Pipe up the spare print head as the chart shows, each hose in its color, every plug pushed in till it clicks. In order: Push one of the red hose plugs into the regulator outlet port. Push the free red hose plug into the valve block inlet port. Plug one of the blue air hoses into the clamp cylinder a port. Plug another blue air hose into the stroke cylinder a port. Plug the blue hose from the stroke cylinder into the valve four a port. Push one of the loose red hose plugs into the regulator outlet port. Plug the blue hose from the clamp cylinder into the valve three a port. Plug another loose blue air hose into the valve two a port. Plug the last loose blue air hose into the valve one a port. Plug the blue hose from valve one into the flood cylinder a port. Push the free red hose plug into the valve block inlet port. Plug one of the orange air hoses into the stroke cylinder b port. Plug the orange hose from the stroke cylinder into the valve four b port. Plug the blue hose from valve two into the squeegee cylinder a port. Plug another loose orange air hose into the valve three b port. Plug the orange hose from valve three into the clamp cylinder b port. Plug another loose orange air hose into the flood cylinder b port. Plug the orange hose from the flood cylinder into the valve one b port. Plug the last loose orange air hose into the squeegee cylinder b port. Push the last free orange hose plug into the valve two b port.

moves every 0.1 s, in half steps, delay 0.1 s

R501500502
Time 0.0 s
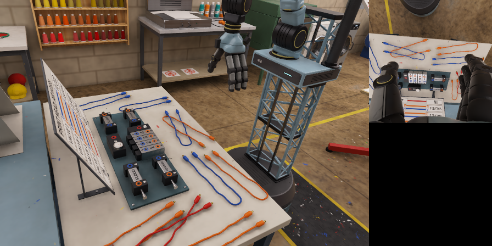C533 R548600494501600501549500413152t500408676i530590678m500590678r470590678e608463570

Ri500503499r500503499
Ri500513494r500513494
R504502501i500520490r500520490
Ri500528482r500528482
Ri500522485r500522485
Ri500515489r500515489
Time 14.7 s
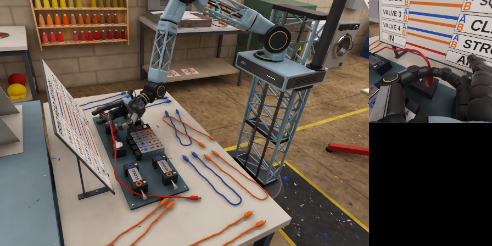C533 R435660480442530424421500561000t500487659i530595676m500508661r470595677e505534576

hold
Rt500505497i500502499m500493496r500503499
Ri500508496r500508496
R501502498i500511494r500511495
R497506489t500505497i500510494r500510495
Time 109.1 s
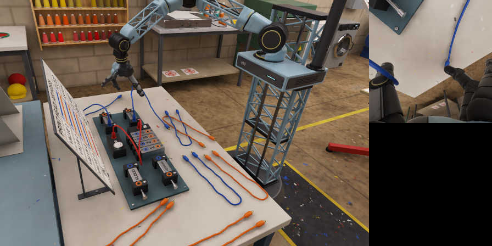C533 R430663581505599514406500534122t500398671i530624657m500543674r470625657e512539631

R518448495495500482500
R518448495495500482500e489506480
R518448495495500482500e491504481
R518450495494500486500e493502483
R518454497495500488500
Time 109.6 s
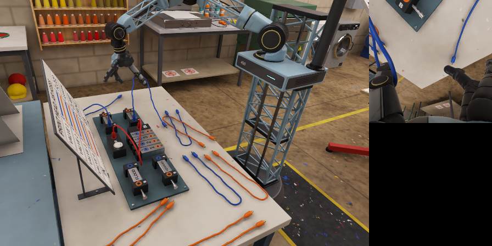C533 R435650579519598509407515533122t500398671i530624657m500543674r470625657e513536631

R513470500
hold
hold
hold
hold
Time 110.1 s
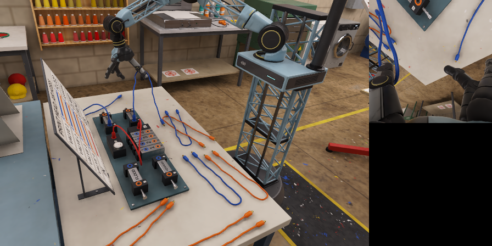C533 R436645578523597508408519533122t500398671i530624657m500543674r470625657e514535632

hold
R497478503503500505500
R493454504503500511500
R493436504505500516500
R494438506506500521500
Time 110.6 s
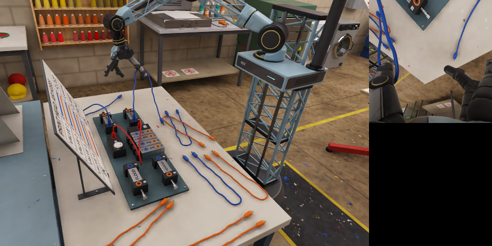C533 R435639579518598509407514534122t500398671i530624657m500543674r470625657e517528632

R490438505508500523500
R490436505509500524500
R491436503509500524500
R491438503508500523500
R492442506505500518500
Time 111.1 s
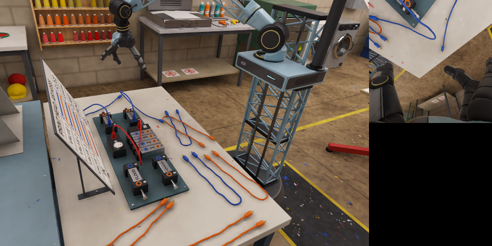C533 R432623580499599517406493534122t500398671i530624657m500543674r470625657e525513631

R494446506504500514500
R495468503
hold
hold
hold
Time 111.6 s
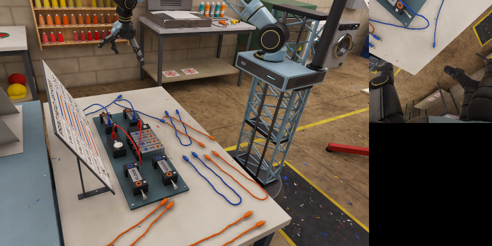C533 R430615581491598520407485534122t500398671i530624657m500543674r470625657e529508630

R504498501
hold
R504498501
R504498501
R504498501
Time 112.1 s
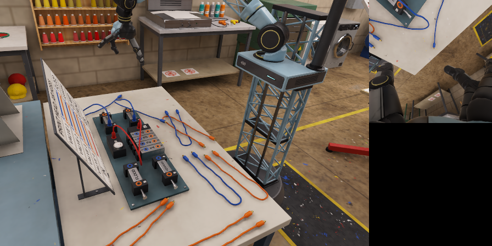C533 R430614581491598520407485534122t500398671i530624657m500543674r470625657e529507630

hold
hold
R521516486498508501500t500513505m500497495
R542534471495518503500t500517505m500493489
R558548459493530502500t500518504m500490487
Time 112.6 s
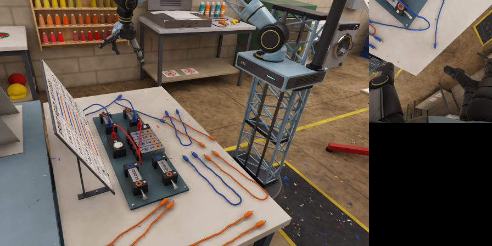C533 R434617578492598519409485539110t500406674i530624657m500540669r470625657e529507630

R561550456493538502500t500515501m500490491
R562552456491546501500t500513500m500490496
R560552454489550501500t500512500m500494499
R559550457490554499500t500512500m500495500
R556548461490554497500t500512500m500496500
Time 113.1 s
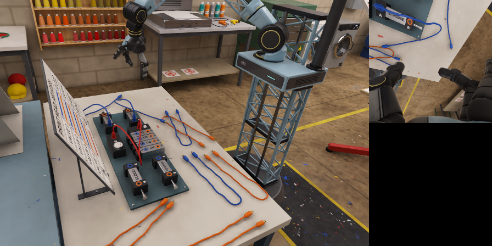C533 R448630566497599514432488573078t500426676i530624657m500527660r470625657e528505626

R554546460490556497500t500513500
R553546462492556498500t500513500
R553544464492556498500t500513500
R551544463492554498500t500512500
R551546463493556496500t500509500
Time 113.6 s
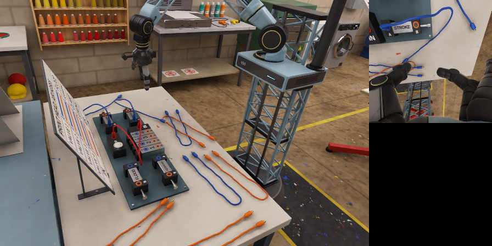C533 R461642556504600507475494597057t500444676i530624657m500524660r470625657e526505621

R551548463495556494500t500504500
R552554461495556494500t500499500e471520458
R548558465497554495500t500496500
R546566466498552493500t500494500
R543574469498550493500t500487501i500499501m500496499r500499501
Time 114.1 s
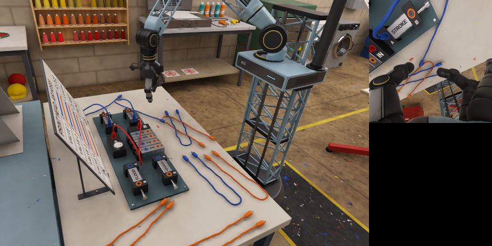C533 R474656547512599501523497597055t500446676i530624657m500524660r470625657e522508613

R537580474500544494500t500500501i500496504m500485493r500494505
R534582477499536496500t500486500i500501500m500500501r500499500
R524580484499524496500t500493500i500501499m500504502r500501499
R512570495501514498500t500496499
R504544499t500502499m500504501
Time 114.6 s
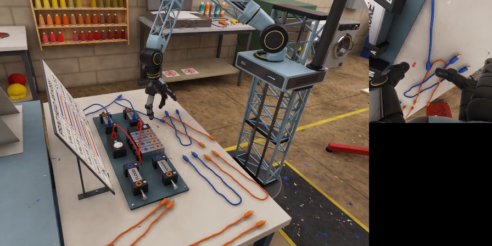C533 R480675541516599497549495587065t500434676i530624657m500522660r470624657e514518606

Rt500502500
Rt500501500
Rt500503500
Rt500506500
Rt500506500
